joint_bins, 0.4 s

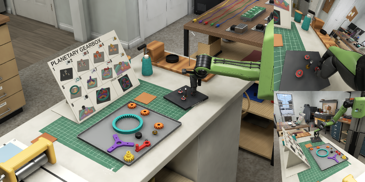R joints -3 35 102 -85 78, 432 -434 37, 6 3 -100, 33 -94 0, 8, tips 15 30 124, 16 63 125, 6 43 74, -10 40 66. Torso joints 815. Base. Camera 96 1214 1060, 30 -80 -52, -95 -32 -6

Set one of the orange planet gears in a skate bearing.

135 128 147 100 132 20 128 128 128 128 128 128 128 128 128 128 128 128 128 128 128 128
